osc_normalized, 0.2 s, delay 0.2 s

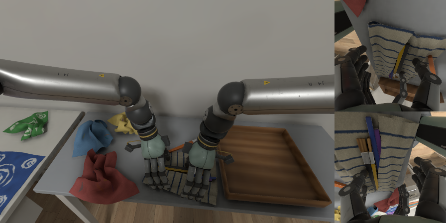R 405 -42 37, -24 25 -94, -97 -5 23, 106, tips 0 -63 145, 23 61 147, 0 61 147, -23 61 146. L 429 43 32, -24 -33 -91, 97 -9 -23, 106, tips 0 63 145, 23 -60 146, 0 -61 146, -23 -61 146. Base. Camera 139 8 550, 75 7 -65, 9 -100 0

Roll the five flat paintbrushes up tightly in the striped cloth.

[-0.041, -0.002, -0.003, 0.000, 0.000, 0.000, -0.68, 0.000, 0.000, 0.000, 0.000, 0.000, 0.000, 0.000, 0.000, 0.000, 0.000, 0.000, 0.000, 0.000, 0.000, 0.000, 0.000, 0.000, 0.000, -0.68, 0.000, 0.000, 0.000, 0.000, 0.000, 0.000, 0.000, 0.000, 0.000, 0.000, 0.000, 0.000, 0.000, 0.000, 0.000]
